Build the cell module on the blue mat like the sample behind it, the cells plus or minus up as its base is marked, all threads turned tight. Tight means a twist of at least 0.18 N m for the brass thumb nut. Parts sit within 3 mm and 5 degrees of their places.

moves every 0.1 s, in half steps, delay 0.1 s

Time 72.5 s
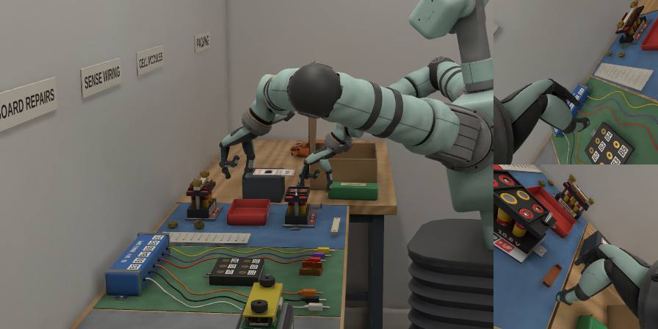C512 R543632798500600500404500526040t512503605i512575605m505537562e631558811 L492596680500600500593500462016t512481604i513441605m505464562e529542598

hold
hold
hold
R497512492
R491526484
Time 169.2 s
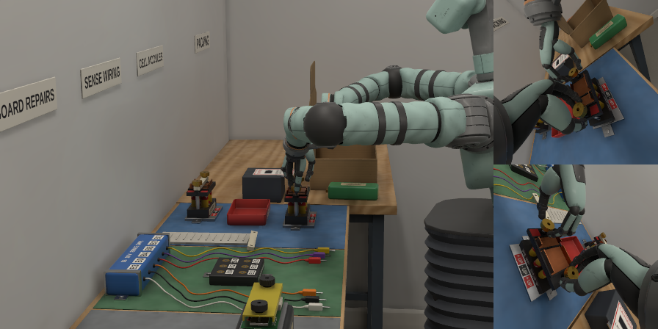C512 R531621777501600501402501480025t520522604i520560605m505558604e602565837 L527621750499600499510499400026t509479603i520441605m505441604e538567655

R499496498501584502500t496503500i500497499m500499500 L502496503503586500500m500504501
R500496500501538502500t500512497i499494498m500495498 L504494502502540499500i500500499m501500500
Rt502521493i499491497m500491496 Lt502489497i499504499m500504498
Rt503523491i499490497m500490496 Lt502481494i499509498m500507497
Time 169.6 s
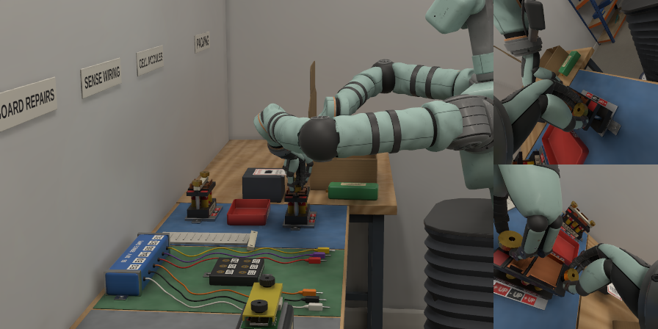C512 R530621776500600499407500538019t513523604i520555604m505555604e595561828 L527621751501600500452501412021t512477604i520443605m506443605e537574663

Rt502522492 L503498500t502483494i499507498m499506497
R503496500502470499500t502520493m499492497 L502498499500468500500t503482494i499507498m499506498
R503496500502422499500t502519494i499492498m499493498 L502498499498420501500t503481493i499508497
R503496500499396498500t502516495i499493498m500494498 L504498499498396501500t504479493i499511497m500509497
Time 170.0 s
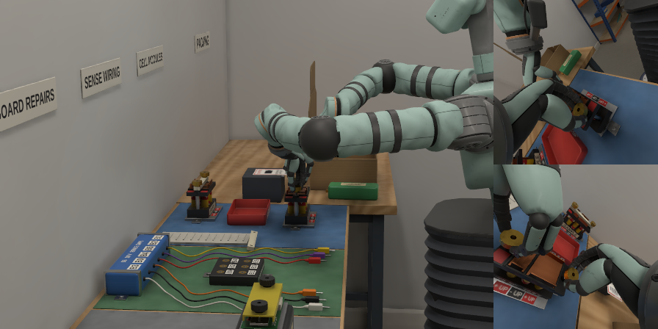C512 R530621776500600500404500529017t513524604i520554604m505554604e596562830 L527621750501600500461500408017t511475603i520445605m505445604e537573661

R504496502497390500500t501513496i499494499m500495498 L504496499501392502500t507481493
R501498502498392501500t500507498i499496499m500497499 L503496500503394500500t509484495i498509498m500509497
R501498502498394501500t500504499i499496499m500497499 L500496500502394499500t509491498i498504499m500505498
R501496502498392501500t500503499i499497499m500498499 L497496500500392500500t510494499i498502500m500504499
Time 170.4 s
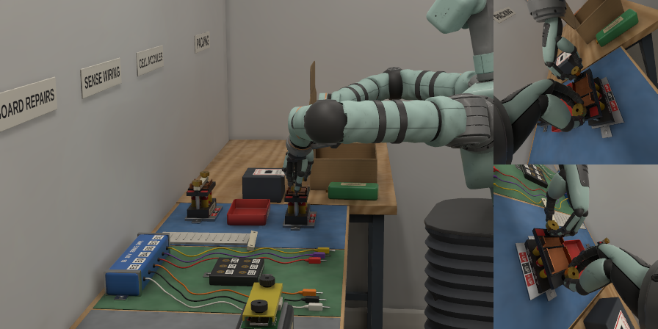C512 R531621777500600501417501444018t513526604i521556605m505556605e604570839 L528621750501600500547500412015t507473603i521447604m505443605e538564658

R500496500497388500500i499495499m501496499 L497498500500386500500t509496500i498502500m500504499
R500498500497384500500i499496499m500497499 L501498502500384500500t502498500i499502500m500501500
R502498499497384500500t500501500i500499500m500499500 L501498502498384501500t496498499i500501499m500499500
R503496498498412501500t499500500i500501500m500501500 L501496502498412501500t495499499i501500499m500498500
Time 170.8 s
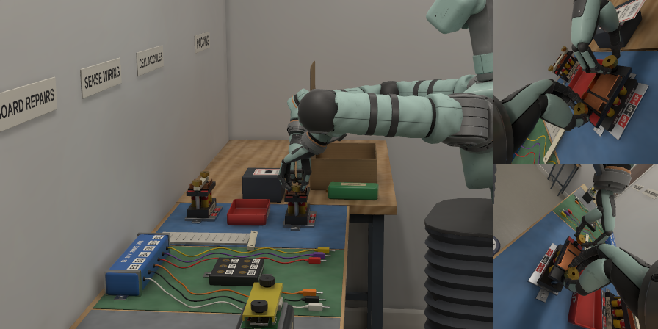C512 R530621777500600501478501402019t513525604i520556605m505556605e598577832 L527621750501600501595499468018t515476604i521445605m505445605e536560670

R503496500501502502500t500499500i500502500m500502500 L503496500498500501500t497499499i501499499m500497500
R503496500503582500500t500499500i500503500m500503500 L503498498500578500500t499499499i500498500m500497500
R504496499503612500500t500498500i500503500m500503500e552476571 L505498496500610500500t500500499i500497500m500496500
R503496498500616500500t500497500 L502498496500616500500t499502499i500497500
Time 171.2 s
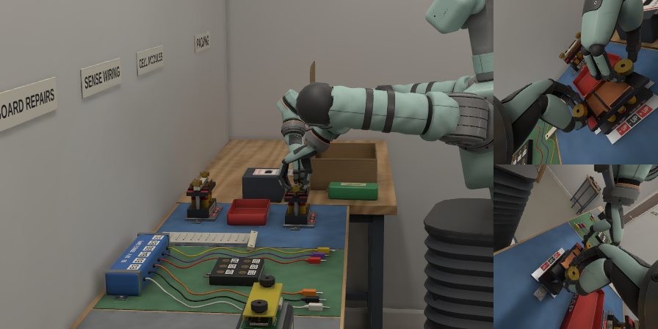C512 R530621777500600501485501401022t513524604i521559605m505558605e597578831 L527621751500600500597500475022t511477604i522444604m505442605e536560673

R503496498498612501500t500496500i500501500 L499498496500612500500m500499500
R504498499498606501500t500496500 L499498498502610499500t501503501i500498501
R503496498498604501500 L499496498502608499500t502503501i499498500
R503496498498606501500t500501500i499499500m501499500 L497494500503606500500t503501502i498500501m500500501
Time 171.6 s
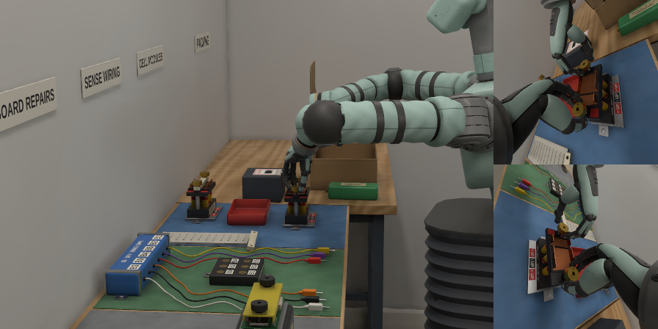C512 R531621777501600501416501446028t513520604i521561605m505560605e604566839 L527621750500600498545498411026t510479603i522441605m505440605e538565657

R502496499500610503500t500504500i499495500m501495500 L498494501504608499500t502496501i499504501m500504501
R499496498501610502500 L501496504503610498500i499504500
R499494498501576502500t499500500i500499500m499500500 L502496503503576498500t501498500i500501500m500501500
R500494500501528502500t500507499i500497499m499497499 Lt501491498i499505499m500504499
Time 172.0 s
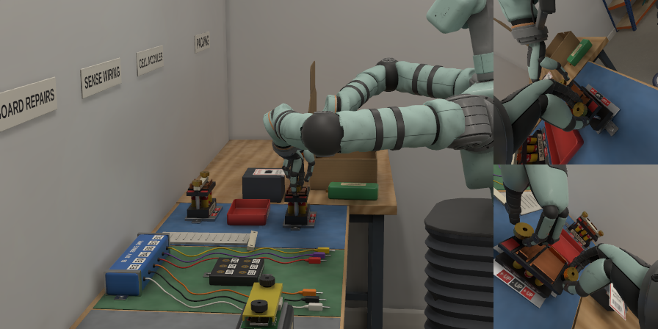C512 R531621777500600500403500525022t513522604i520557605m506557605e597559830 L527621750500600499465499406023t513478605i520442606m505442606e537572660

R504496499500468500500t502517495i499493498m499494497 L504496499498466501500t501485496i499508498m500507497
R506498501500416497500t503526491i499489497m500489496 L504496499498414501500t501489497i499506498m500505498
R505498504500394500500 L503496500501394502500
R502496503498394501500i499489497m500490497 L504496499501396502500t502492498
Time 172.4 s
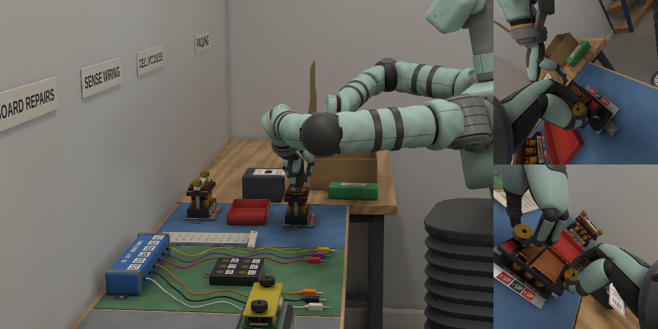C512 R531621776501600500400501508017t513525604i520555605m505554604e599561833 L527621750500600499483499401018t512475604i520444605m505444605e538570658

R501496502500396500500t501520493 L506496501502398499500t502491498i499506499
R501498502500394500500t501517495i498490497m500491497 L504496502502396499500t502490497i499507499m500505499
R501498502497392500500t500512497i499493498m500494498 L504496502500392500500t502489497
R501498502497388500500t500508498i499495499m500496499 L502496503500388500500t502490497i499506499m500504499
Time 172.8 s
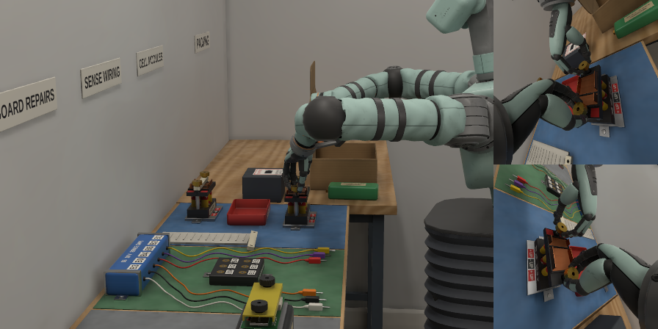C512 R531621777500600502425501434017t513525604i520555605m505554605e603568838 L527621750501600500558499419018t512475604i520444605m505444605e538563658

R501498502497384500500t500505498i500497499m500498499 L502496503501384502500t501494498i500504499m500502499
R502498499497382500500t500501500i500499500m500499500 L501496502498384501500t500499500i500501500m500500499e499458613
R503498498497420500500t500499500i500500499m500500499e454520432 L500496500498420501500t501500500i500499500m500499500
R504498499500512500500t500499500i500501500m500501500 L503496500498510501500t501500500i500497500m500498500
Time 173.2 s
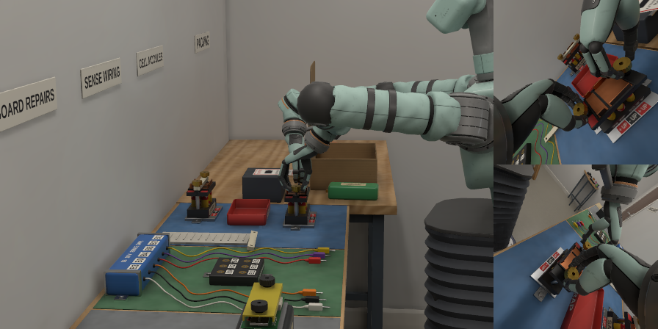C512 R530621777500600500510500400019t513524604i520556605m505555605e592578824 L527621751501600501600499498020t511477605i520445605m505444605e537555680

R503498500503586500500t500499500i500502500m500502500 L504496499498584501500t501500500i500496500m500497501
R503496500501614502500t500498499i500503500m500502500 L505496496498612501500t500501500i500496500m500496500
R504494499500618503500t500497500i500504500m500503500 L502496496500618500500t500502500
R504496499498614501500e528456531 L499498496500616500500
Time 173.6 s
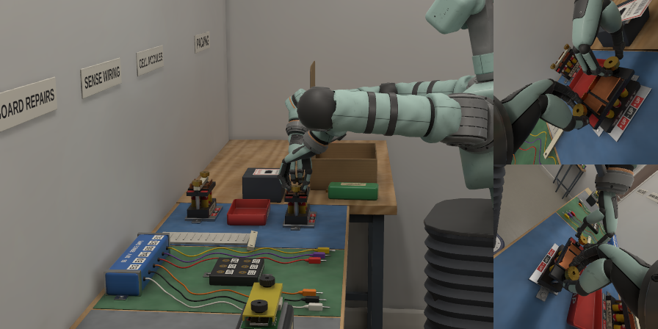C512 R530621777500600502451502413024t513522604i521559605m505558605e603573837 L528621751501600500582499443025t512478605i520440605m505441605e537563662

R503496498498610501500t500497500 L498498497500612500500t500503500m500499500
R503496498498604501500i500499500 L499498498503606500500
R503496498497602502500t500501500m500498500 L498498501503604500500t500497500i500503500m500501501e499544498
R500496497498608501500t500504500i500496500m500496500 L500496503502608499500i500505500m500504501
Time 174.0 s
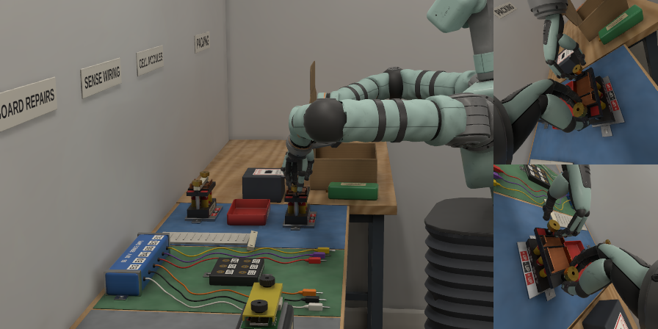C512 R531621777501600501406501467028t513520604i520561605m505560605e603566838 L527621750500600499523499403028t512481605i520440605m505440605e539565655

R499496498500608500500i500496500m500496500 L501496502502608499500
R499494498501572502500i500496500m500497500 L503494500503572500500t500496499i500502499m500502499
R502496499501528502500t500501500i499500500m500499500 L506496501502526499500t501490497i499505498m500504498
Rt501509498i499498499m500497499 Lt502483495i499508498m500506497
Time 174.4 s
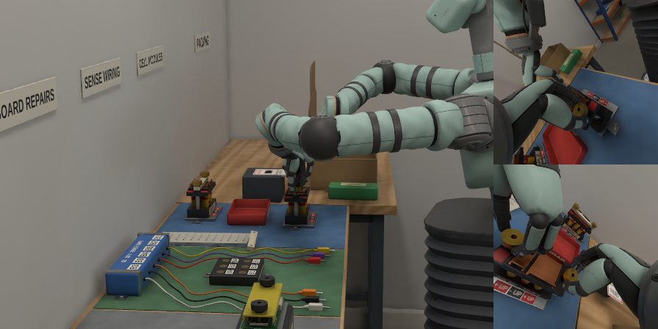C512 R530621777500600500407500536023t513521604i520557605m505556605e595561828 L527621751500600501454500411021t513477605i520443606m505443605e537574662

Rt502518495i499494498m500493497 Lt502480493i499511497m500508497
R503496500500494500500t503524492i499490497m500490496 L503496500500494500500t503479492m500508497
R503496500500456500500 L503496500498454501500t503480493
R503498500500410500500t502523491i499490497m499489496 L502498499498410501500t502483495m500507498
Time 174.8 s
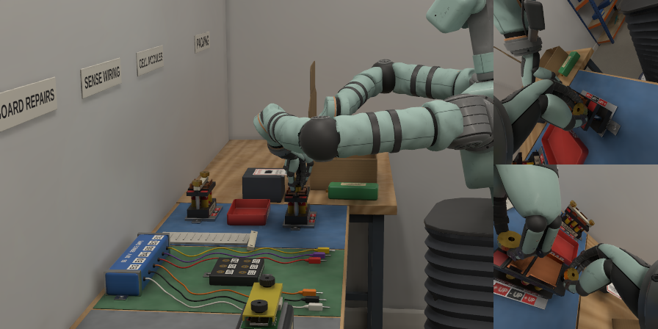C512 R530621776500600500407500537018t513524604i520555604m505554604e595561828 L527621750500600500454501411017t512474604i520444605m505445604e537574662

R504498502500392500500t502522492i499492498m499490496 L504496499500394500500t503486495i498508498m500505498
R504498502500392500500t501518494i499494499m500491497 L504496499501394502500t503490497i498506499m500503499
R501498502500390500500t500515495m500492497 L504498499501392502500t503493498i499504499m500502499
R501498502497390500500t499512497i499494499m500493498 L506498501502390499500t503496499i499504499m500501500
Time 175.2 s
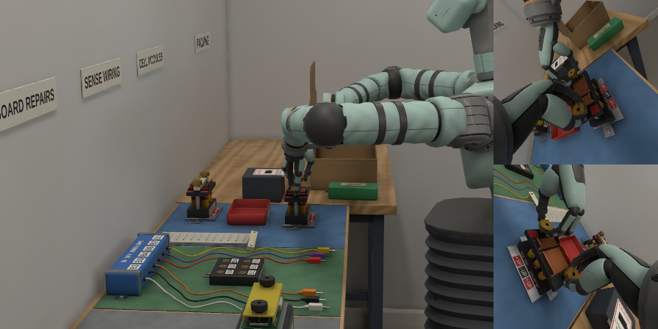C512 R531621777501600501406501465016t514526604i520555605m505555605e603567838 L527621750500600499526499403017t511474604i520444605m505445604e539565655

R500498503497388500500t498508498i499496499m500495498 L504498502502388499500i499504499m500501500
R500498503497384500500t498505499i499497500m501496499 L502496503501386502500
R501498502497382500500t499503499i500498499m500498499 L501496502498384501500t501498500i500502500m500501500
R502498499497384500500t500501500i500499500m499500500 L500498503498384501500t500499500i501500500m500500499
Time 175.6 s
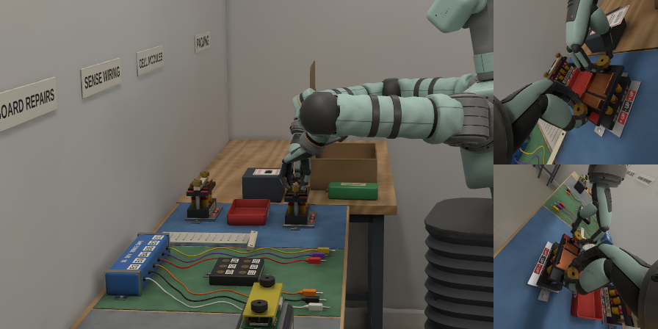C512 R530621777501600501465502406018t514525604i520556605m505555605e600576834 L527621750501600501590499456018t512475604i520443605m505444605e536561667

R502498499498444501500t500499500i500501500m499500500 L501496502497446502500t500500499i500498500m500499500
R503498500498540501500t500499500m500501500 L503494500498540501500t501500500i500497500m500497500
R504496499501598502500t500498500i500502500m500502500 L504496499500598500500t502501499i500496500m500497500
R504496499501614502500t500497500i500503500m500503500e550470567 L502496496500614503500t501502500i500496500m500496500
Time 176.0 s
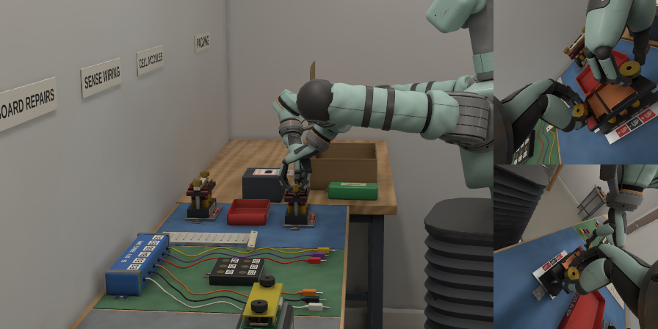C512 R530621777500600500497500400021t515524604i520557605m504557605e595578828 L527621751501600501599499487022t511477604i520442605m505443604e536558676

R503496500498614501500m500503500 L502498496500614503500i500498500
R502496499498610501500t500497500m500502500 L500498497500612500500t500502500m500499500
R503496498498606501500t499497500m501501500 L499496498502608499500t500503500
R503496498498606501500 L497496500503606500500t501503501m500500501
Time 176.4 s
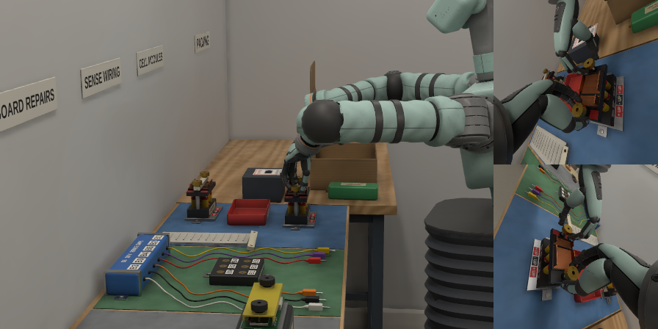C512 R531621777501600501417501444027t514521604i520560605m504560605e603565838 L528621750501600499547498412027t511479604i521439605m505440604e538566656

R503496498498608501500t498503500i500496500m501496500 L497496500503608500500t501497501i499504500m500502501
R500496497498612501500i500495500m500495500 L498496501502612499500i499505500m500504501
R499496498501600502500t499501500i500499500m500499500 L501496502502600499500i500505500m500505500
R500496500502556503500t500507498i499497499m500497499 L504496502503558500500t501496499i500502499m500502499
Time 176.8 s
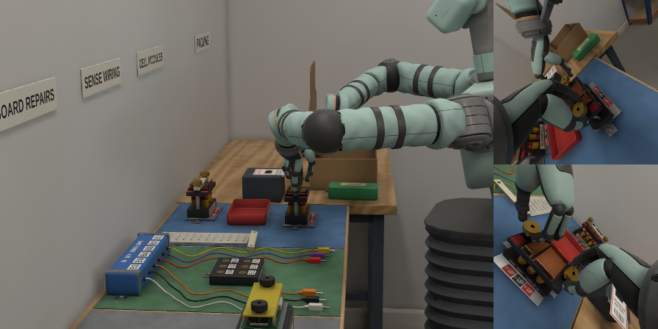C512 R531621776501600499401501514023t513521604i520558605m505557605e598560832 L527621750500600499477499403024t512478605i520442605m505441605e538571658

R503496500501504502500t502517495i499492498m500493497 L506496501501504502500t501489497i499505499m500504498
R504496499499444498500t503526490i498487496m500488495 L504496499498442501500t501488497m500504498
R504496502500404497500t503525491 L503496498498402501500t501487496i499506499m500506498
R504496502500394500500t503522492m499492497 L503496500500394500500t502486495i499508498m500507497
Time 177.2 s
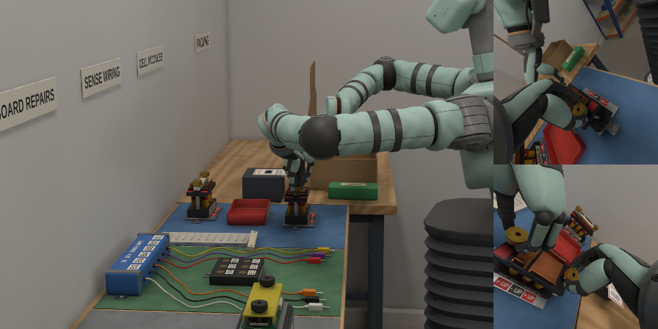C512 R531621776500600500402500519017t512524604i520555605m505554604e597560831 L527621750500600499471499404019t512475604i520443605m505443605e538572659

R503496500498396501500t502520493m499492497 L504496499503398500500t502488496i499507498
R501496502498396501500t502516495i499491498m500493498 L504496499503398500500t502487496i499508498m499508498
R501496502498394501500t501512496i500493498m500495498 L504496502502396499500
R501496502497392500500t500509498i500494499m500496499 L504496502500390500500t501488497m500507498
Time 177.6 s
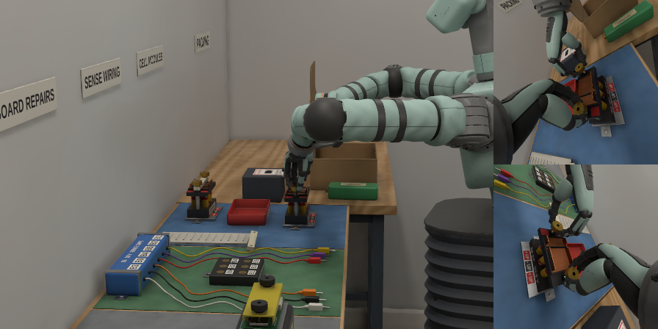C512 R531621777500600501418501443017t513526604i520556605m505554604e604566839 L527621750500600500548500412018t513474604i520444605m505444605e538563656

R500496500497386500500t500506498i499495499m500497499 L501496502500386500500t501489497i499506498m500506498
R502496499497384500500t500503499i499498499m500499499 L501496502500384500500t501495499i499503499m500502499e494460606
R503496498498386501500t500500499i499500500m501500500 L501496502498386501500t500499500i500499500m500499500
R503496498500454503500t500499500i500501500m500501500e473520457 L500496500498454501500t501500499i500498500m500498500
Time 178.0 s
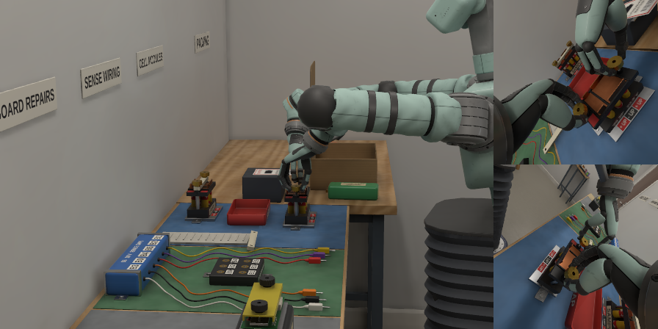C512 R530621777500600500500500400019t513525604i520557605m505556604e593577825 L527621751501600501599499489019t512476604i520445605m505445605e537555680

R503496500503550500500t500499500i500502500m500501500 L502496499498548501500t501500499i500497500m500497500
R504496499503602498500t500499500i500502500m500502500 L505496496498600501500t501500499i500496500m500497500
R504496499500614500500t500497500i500504500m500503500 L504496495498614501500t500501500m500497500
R503496500500616503500i500503500m500503500 L502498496500616500500
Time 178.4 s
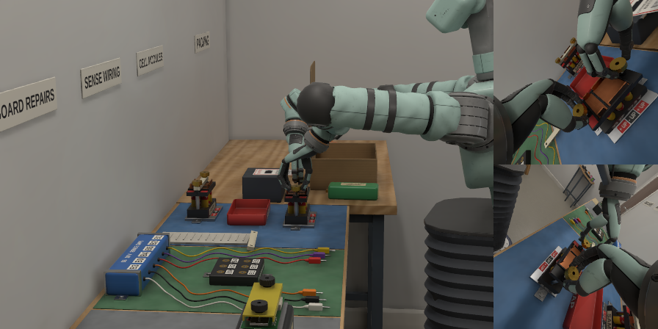C512 R530621777501600501464501407023t513523604i520559605m505558605e601576836 L528621751500600500589500455024t513478604i520441605m505441605e537561665

R503498500500614503500i500501500 L500498497500614500500t500503500
R503496498498608501500t500497500i500499500m500501500 L499498498502610499500t500503500
R503496498498602501500 L497496500502606499500e502528486
R502496496498604501500t500503501i500496500m500496501 L496496501503604500500t500496500i500503500m500504500e496552508
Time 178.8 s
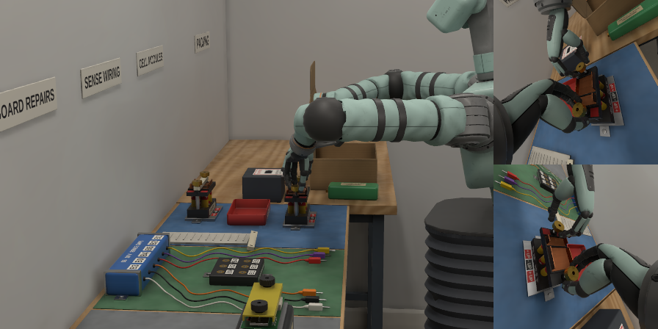C512 R531621777500600501410501456027t513520604i520561605m505560605e604568839 L528621750500600499535499406027t512480604i520440605m505440605e538564656

R500496497500610500500t500503501i500495500 L500498503502610499500t500496500i500504500
R500496500501596502500t500504500m500495500 L501496502502596499500m500504500
R500496500501554502500t500505499m500497499 L504494502504552499500i499500500m501500500
R503496500t501513496i500495498m500495497 L506496501503516500500t501491498i499504499m500504499
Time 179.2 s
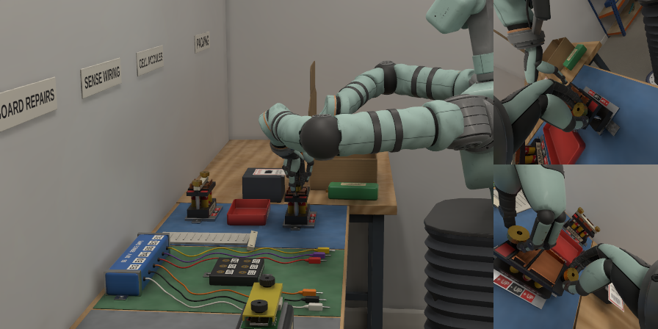C512 R530621777500600500405500531023t512521605i520556605m505557606e596561830 L527621750500600500459500409021t513477604i520443605m505444605e537574661

Rt502520493i499491497m500492496 Lt502482494i499509498m500508497
Rt502517495i499493498m500494498 Lt503477492i499512497m499511496
R503496500500482500500t502518494i499493498m500493498 L503496500497480500500
R503496500500436500500 L502498499497434500500
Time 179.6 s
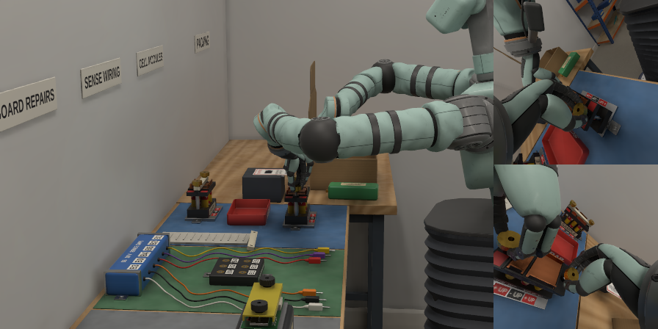C512 R530621776500600500407500536018t512524604i520554605m505554604e596561829 L527621750500600501454501411017t512475604i520445605m505446604e537574661

R504496502499400498500t501516495i499494498m500495498 L503498498498400501500t503482494i499509497m500508497
R504496502500392500500t501513496i499495499 L504496499501394502500t502487496i499507498m500506498
R503498500498392501500t500510497i499495499m499495498 L504498499503394500500t502490498i499506499m500504499
R501498502498390501500t500509498 L504498499502392499500t502493498i499504499m500503499
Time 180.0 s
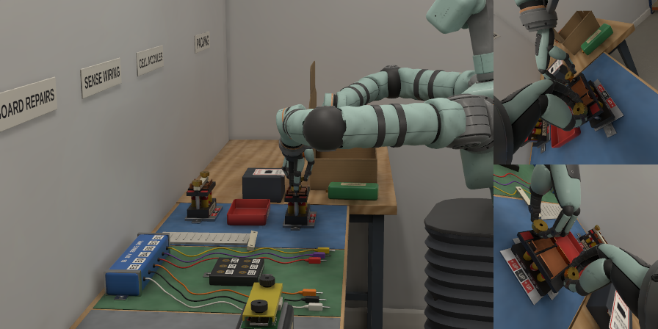C512 R531621777501600501403501477018t513525604i520555605m506555605e602566837 L527621750500600499514499401016t512474604i520445605m505446604e538567655

R501496502498388501500 L503498500500390500500t502497499i499503499m501501499
R501496502497386500500m500495498 L504498502500386500500t501498500i499502500m501501500
R501498502497384500500t499507498i500496499m500496499 L502498503501384502500t501499500m500501500
R502498499497382500500t500502500i500499500m500499500 L501498502498384501500t500499500i500501500m499501500
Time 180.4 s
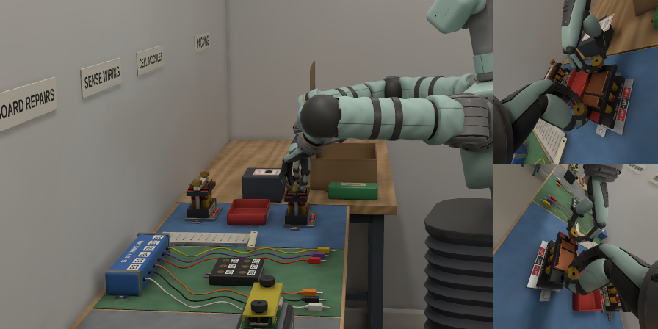C512 R530621777500600501463501407018t514525604i520556605m505555604e599577833 L527621750502600501589499454019t512476604i520444605m506444605e536561669

R502496499498400501500t500499500i500501500m500501500 L501496502497400502500t500499500i500499500m499500500
R502496499500484500500t500499500 L501496502498482504500t501500500i500498500m500499500
R503496500502570499500t499498500i500502500m500502500 L503496500498568501500t501500500i500497500m500497500
R504496499503608500500t499498500i500502500m500502500 L505496496500606500500t502501500i500497500m500497500e502542402
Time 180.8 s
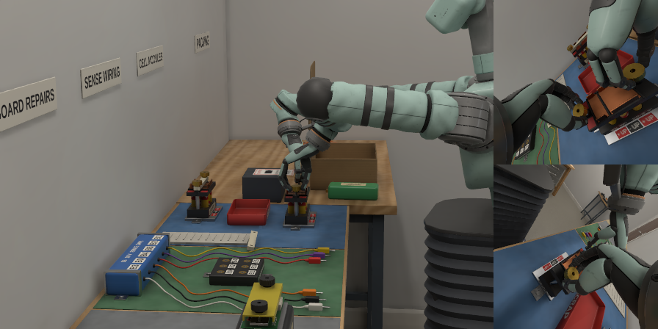C512 R530621777500600500508500400021t514523604i520557605m505557605e593578826 L527621751500600501600500497021t510478605i520443605m505444605e536557679

R503496500501616502500t500497500i500503500m500503500 L502496496501616502500t501503500i500497500m500496500
R503496500500614503500m500502500 L500496497501614502500t500502500
R504496499498608501500t500497500i500501500 L499498498501610502500t500503500
R505496496497606502500 L499498498500608500500
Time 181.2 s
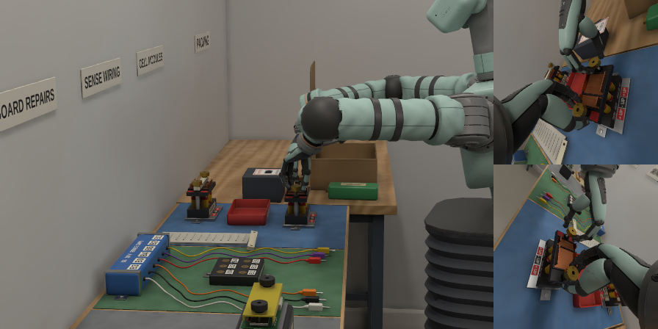C512 R531621777501600502424502435027t514521604i520560605m505560605e604568839 L528621750500600499557499418027t512479605i520440605m505440605e538565657

R502498496498606501500t499500500m501500500 L497496500500606500500t501500500i500501500m501500500
R500496497498608501500t499504500i500495500m501496500 L498496501503608500500t501496500i500505500m501505500
R499496498500612500500 L500496503502612499500
R500496500501584502500t500501500i500499500m500501500 L501496502502584499500t500499500i500502500m500502500
